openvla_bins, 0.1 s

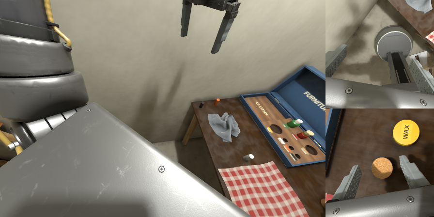R 672 347 370, 43 27 86, 54 69 -49, 68. L 101 -194 303, 0 57 82, 58 67 -47, 110. Head 35 55. Camera 590, 0 -57 -82

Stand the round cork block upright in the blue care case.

128 132 133 128 128 128 158 128 128 128 128 128 128 255 128 128
